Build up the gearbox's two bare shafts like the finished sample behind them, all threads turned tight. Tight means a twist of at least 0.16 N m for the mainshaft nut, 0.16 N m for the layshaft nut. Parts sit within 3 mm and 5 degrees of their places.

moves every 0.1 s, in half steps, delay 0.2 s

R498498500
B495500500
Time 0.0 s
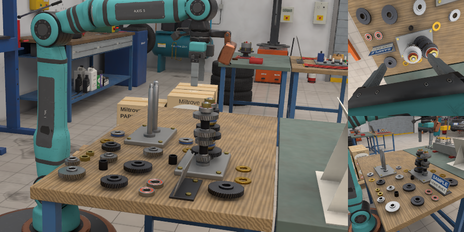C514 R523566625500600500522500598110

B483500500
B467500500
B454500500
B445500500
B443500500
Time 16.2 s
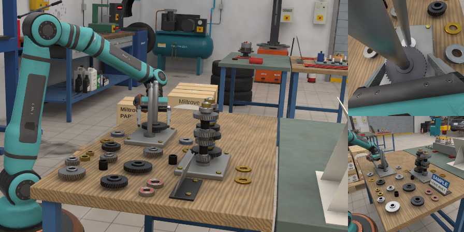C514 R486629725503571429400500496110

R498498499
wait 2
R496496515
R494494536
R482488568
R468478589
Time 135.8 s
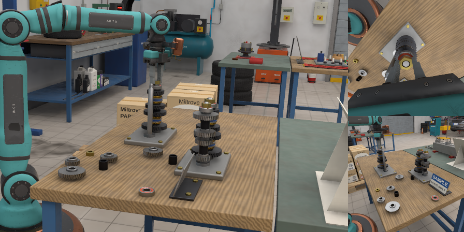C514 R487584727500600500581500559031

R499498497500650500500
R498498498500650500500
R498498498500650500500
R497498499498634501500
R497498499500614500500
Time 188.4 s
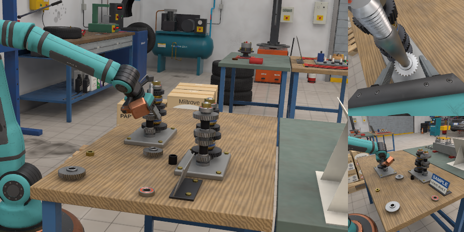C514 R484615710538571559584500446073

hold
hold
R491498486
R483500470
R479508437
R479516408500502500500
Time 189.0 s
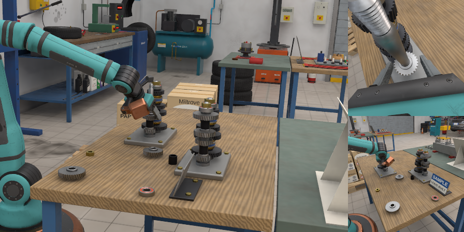C514 R483615709538571559584500446073

R491524381500506500500
R503526361500512500512
R511528350500514500500
R516528345500512500500
R514528349498510501500
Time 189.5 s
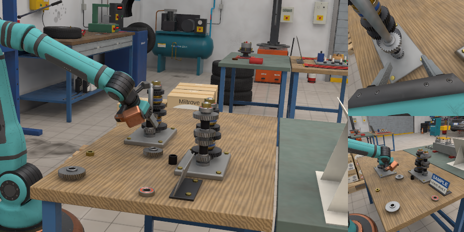C514 R482619687541570558582500442085

R514526358
R510520385
R508514416
R505508450
hold
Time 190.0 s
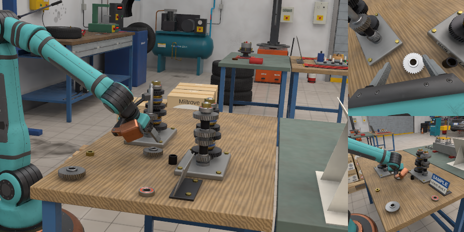C514 R484624662543571556579500439085

hold
hold
hold
R506514508
R512530517
R520548526
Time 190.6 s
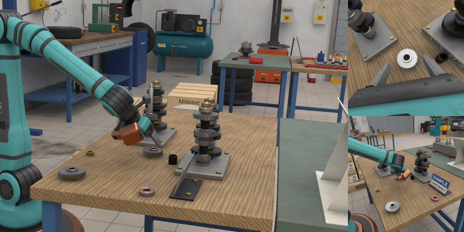C514 R485625658543571556579500439085

R523554532
R519550529
R514540522
R507524512
R502514505
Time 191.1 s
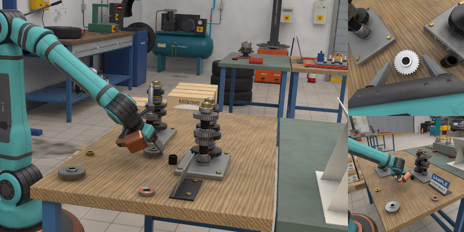C514 R489634663543571556579500439085

hold
hold
hold
R498498501502500499471
hold
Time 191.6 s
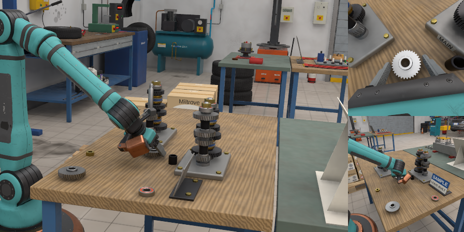C514 R490637664543571556579500439085

hold
hold
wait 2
R499480503
R499456503
R498412510
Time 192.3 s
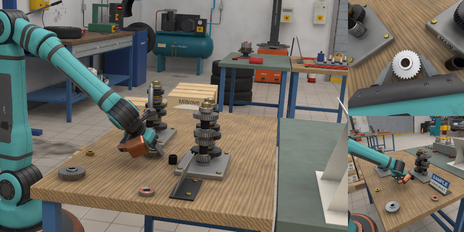C514 R490637664543571556579500439068

R495376519499502498500
R492348541
R489340559499504498500
R486344585500504500500
R485354601502506499500
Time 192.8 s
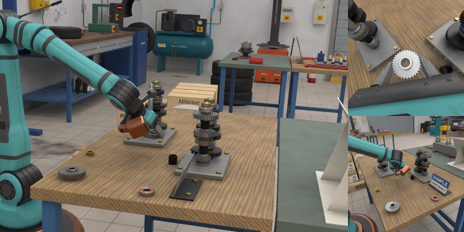C514 R489618667544571555579500438068

R484356607
R485356604502504499500
R485358594
R488370588502504499500
R487404596502504499500
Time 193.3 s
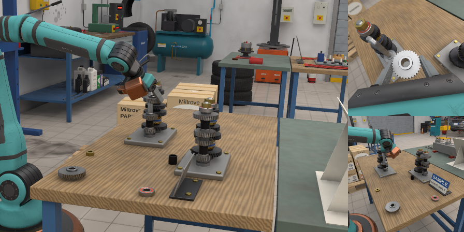C514 R487587688545571553576500435068

R487442605502506499500
R486476599502506499500
R488496581
R491504550
R495504525502502499500
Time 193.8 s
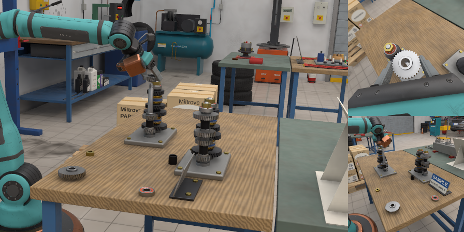C514 R485575705547571552574500433068

hold
R497498504
hold
hold
hold
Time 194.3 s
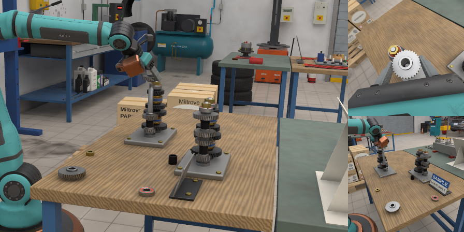C514 R484577710548571552573500432068

R496506497
R496516497
R496526497
R497532499
R496534500
R496538500
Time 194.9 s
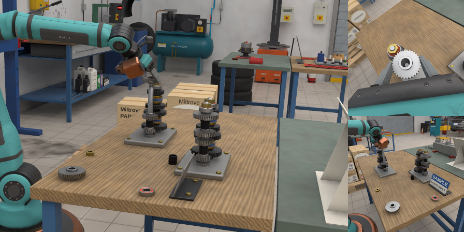C514 R484579710548571552573500432068

R497548499
R497562499
R497582499
R497594499
R497590499
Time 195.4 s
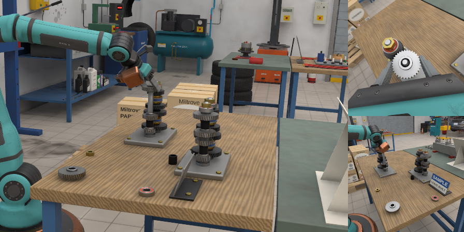C514 R484590710548571552573500432068

R497576499
R497554499
R497536499
R497518499
R497510499500500500517
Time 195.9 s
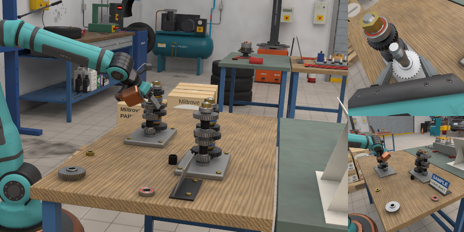C514 R484606710548571552573500432068

hold
hold
hold
hold
hold
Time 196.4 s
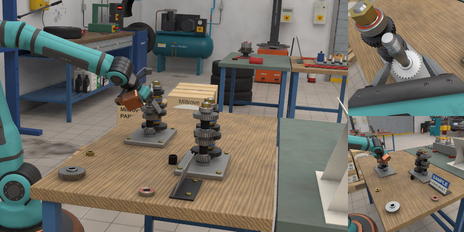C514 R484608710548571552573500432085

R487500489
R477500471
R465504441
R466510414
R485522390500502500500
R511530378500504500461
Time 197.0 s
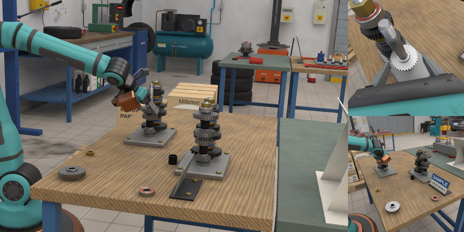C514 R480609703548571552573500432085

R531534382498506501500
R543534392498512501500
R548534390497528499500
R552532379499546498500
R556534363499566498500
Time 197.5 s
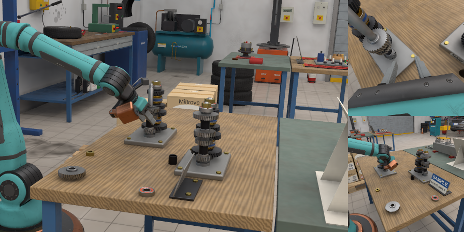C514 R485615681551571549569501428046

R560536351500580500500
R559536346498586501500
R554534354497584500500
R544526381498570499500
R532518412498552499500
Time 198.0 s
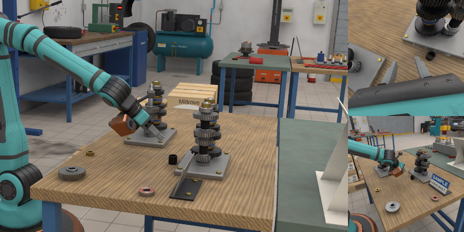C514 R496622653568571520527501404046

R520508447499532497500
hold
hold
hold
hold
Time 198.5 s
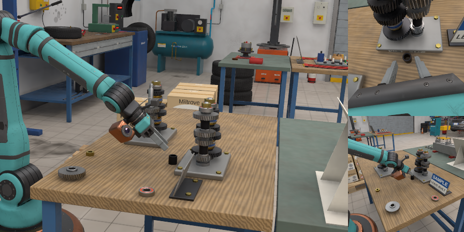C514 R501625641571570503504500400046

R508514500
R521532500
R533548501
R539554501
R533550501
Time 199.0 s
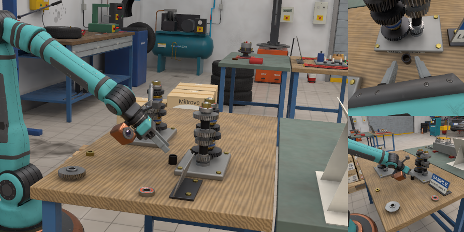C514 R503628641571570503504500400046

R524540503
R512526501
hold
R500504500
hold
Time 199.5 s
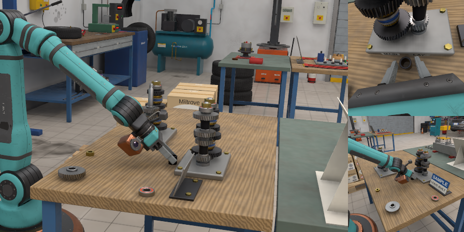C514 R508637641571570503504500400046

hold
R500498500499500502471
hold
hold
R498498501
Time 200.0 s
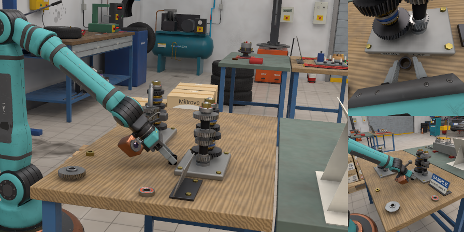C514 R508637641571571503504500400029

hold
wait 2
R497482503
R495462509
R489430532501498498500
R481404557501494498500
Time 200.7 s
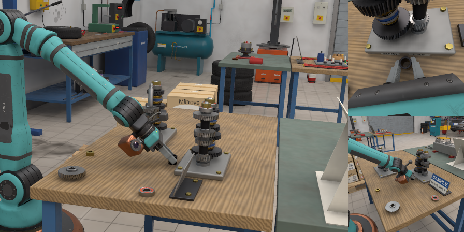C514 R508636642570571503504500400029

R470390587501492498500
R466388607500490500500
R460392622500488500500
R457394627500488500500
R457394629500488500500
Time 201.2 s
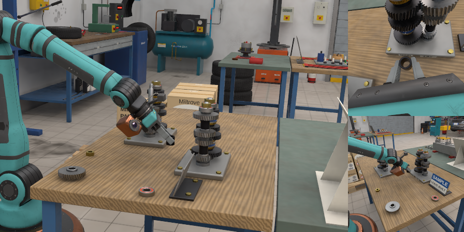C514 R505620653571571505507500400029

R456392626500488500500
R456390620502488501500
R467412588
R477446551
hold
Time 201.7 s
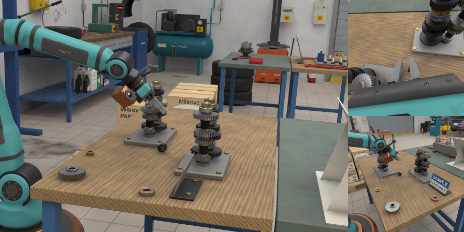C514 R497600677570571509514499401017

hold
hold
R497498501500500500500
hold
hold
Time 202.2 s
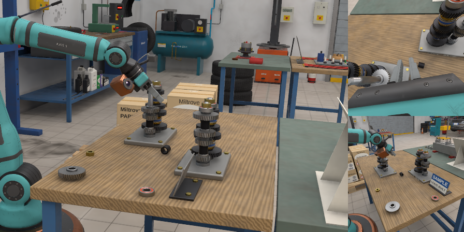C514 R494593684569571512516500401017

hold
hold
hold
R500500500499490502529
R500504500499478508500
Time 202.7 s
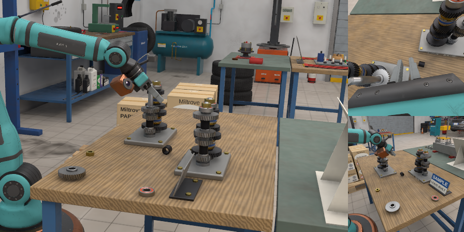C514 R494593684569571511516500401017

R501512498495456515500
R501520498491436522500
R500526496487420527500
R499530494483412527500
R497532492480408525500
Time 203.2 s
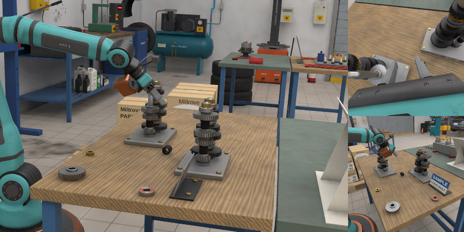C514 R494595683561576522534500406046

R494532490477406525500
R491532486473406522500
R492530486471404519500
R492526484471406514500
R494524482469406511500
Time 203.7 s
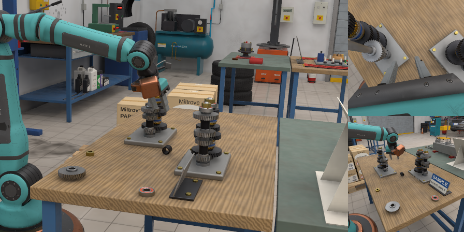C514 R494602682527589537582499443046

R495524482467406506500
R497524481465406501500
R500524480466406497500
R503524480466406492500
R507524481468406487500
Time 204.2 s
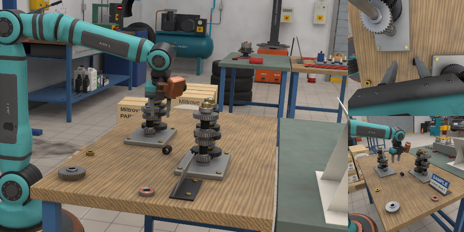C514 R493608678498597523599499511046

R509524482470406483500
R511522482470406478500
R511522484474406477500
R513520487477406473500
R514522489480406470500
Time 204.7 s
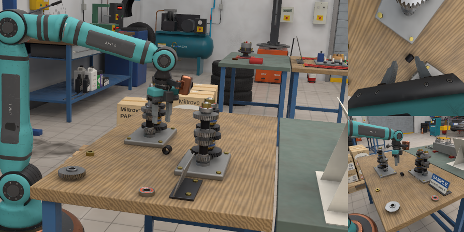C514 R495613674501600500573499568046

R516520490485406466500
R515520492490408465500
R515518496494408465500
R512518497498408463500
R510518497502408465500
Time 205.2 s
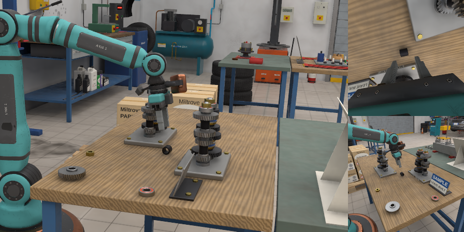C514 R498617672521598495524499597046

R507518496507412467500
R505518496509414468500
R504518497512416470500
R502518496516416472500
R503520496520412473500
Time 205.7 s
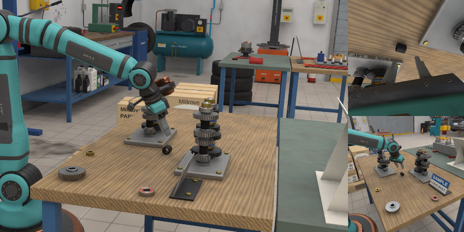C514 R500622672541589520458499591046

R504520495524410476500
R502518495528410477500
R501516494525420483500
R501512496522438487500
R500508497516458493500
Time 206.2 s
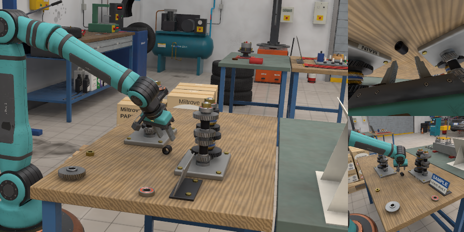C514 R501625671535579551418499557046

R498502501509476495500
hold
hold
hold
hold
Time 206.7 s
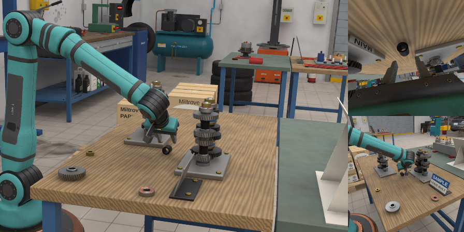C514 R501627670522571567405500530046

R499512498
R499524498499502503500
R499540498
R498546501500504500500
R498542501
R498532501
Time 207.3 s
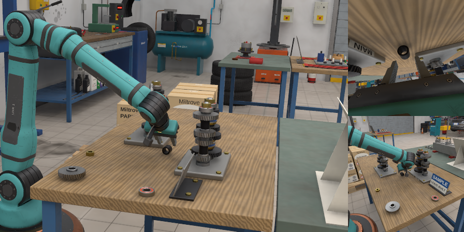C514 R501632670521571567405500531046

R498520501
hold
R498504501
hold
R498500501500500500471
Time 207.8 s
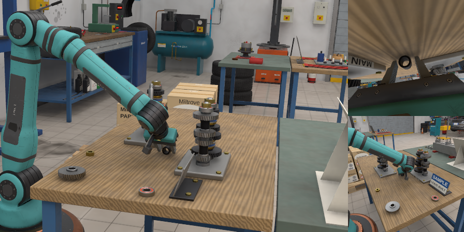C514 R501637670523570567405500532046

hold
hold
hold
hold
hold
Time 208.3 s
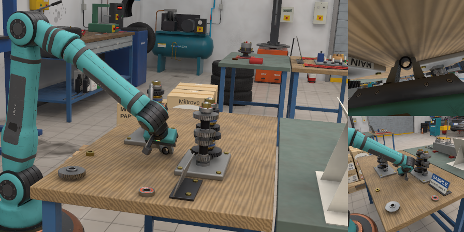C514 R501637670522570567405500532029

R498482501498498501500
R496462505494492502500
R487430517482474505500
R478406533469456507500
R470396543457440506500
R467400549450430503500
R464410551446424498500
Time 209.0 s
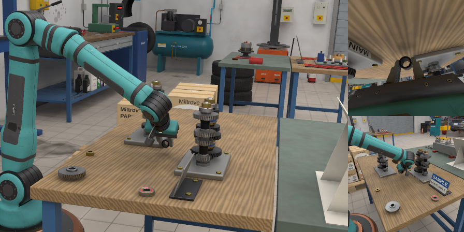C514 R500630672514576564402500521029

R463416550444422493500
R463420546444424487500
R467420541446424482500
R473418538448424474500
R477414537449426470500
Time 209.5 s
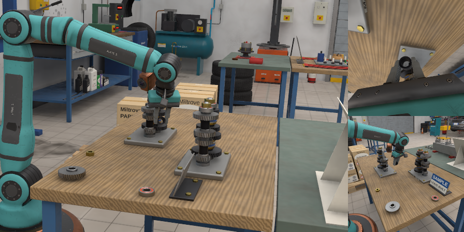C514 R493611683490595529406501467029

R481408538450428461500
R484402538451430456500
R487396539455432449500
R488392543459434444500
R487400551464434439500
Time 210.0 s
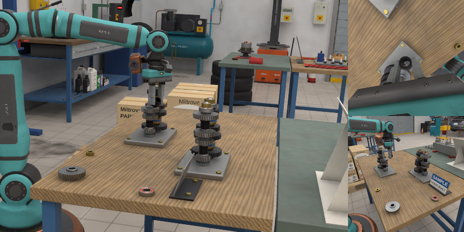C514 R489594690508599493434500425029

R484414560470434437500
R482440566478434437500
R482462570485436440500
R483484562490448450500
R487496549494460464500
